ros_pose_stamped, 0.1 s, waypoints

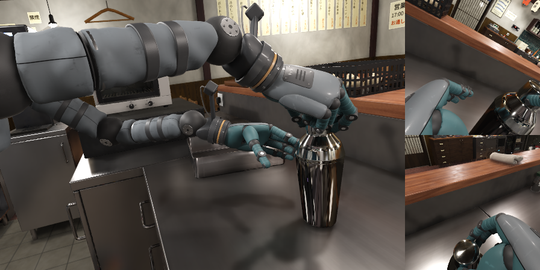R 717 -4 201, 32 51 -79, 86 -51 2, 35, tips 18 21 124, 24 72 125, 7 70 125, -10 43 56, -22 42 51. L 680 67 121, 50 -76 -41, -84 -55 0, 96, tips 15 12 123, 21 -102 125, 4 -107 125, -13 -107 121, -29 -104 102. Camera 533 -424 316, -4 96 -26, 99 0 -12
right_pose: {position: {x: 0.7166, y: -0.0042, z: 0.2010}, orientation: {x: -0.822, y: -0.471, z: -0.283, w: 0.150}}
right_gripper: {position: 0.0350}
right_thumb: {thumb_x: 0.0177, thumb_y: 0.0208, thumb_z: 0.1244}
right_index: {index_x: 0.0236, index_y: 0.0716, index_z: 0.1255}
right_middle: {middle_x: 0.0067, middle_y: 0.0700, middle_z: 0.1254}
right_ring: {ring_x: -0.0103, ring_y: 0.0430, ring_z: 0.0561}
right_little: {little_x: -0.0219, little_y: 0.0417, little_z: 0.0512}
left_pose: {position: {x: 0.6798, y: 0.0673, z: 0.1209}, orientation: {x: 0.737, y: -0.400, z: 0.479, w: 0.259}}
left_gripper: {position: 0.0960}
left_thumb: {thumb_x: 0.0149, thumb_y: 0.0121, thumb_z: 0.1230}
left_index: {index_x: 0.0213, index_y: -0.1023, index_z: 0.1254}
left_middle: {middle_x: 0.0042, middle_y: -0.1067, middle_z: 0.1251}
left_ring: {ring_x: -0.0127, ring_y: -0.1070, ring_z: 0.1212}
left_little: {little_x: -0.0285, little_y: -0.1044, little_z: 0.1023}

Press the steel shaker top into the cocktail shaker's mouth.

right_pose: {position: {x: 0.7166, y: -0.0031, z: 0.2014}, orientation: {x: -0.823, y: -0.472, z: -0.281, w: 0.147}}
right_gripper: {position: 0.0205}
right_thumb: {thumb_x: 0.0210, thumb_y: 0.0569, thumb_z: 0.1114}
right_index: {index_x: 0.0211, index_y: 0.0529, index_z: 0.1204}
right_middle: {middle_x: 0.0056, middle_y: 0.0523, middle_z: 0.1185}
right_ring: {ring_x: -0.0106, ring_y: 0.0425, ring_z: 0.0556}
right_little: {little_x: -0.0212, little_y: 0.0408, little_z: 0.0520}
left_pose: {position: {x: 0.6797, y: 0.0677, z: 0.1210}, orientation: {x: 0.738, y: -0.401, z: 0.477, w: 0.258}}
left_thumb: {thumb_x: 0.0154, thumb_y: 0.0112, thumb_z: 0.1234}
left_index: {index_x: 0.0214, index_y: -0.1055, index_z: 0.1241}
left_ring: {ring_x: -0.0127, ring_y: -0.1072, ring_z: 0.1211}
left_little: {little_x: -0.0284, little_y: -0.1045, little_z: 0.1023}
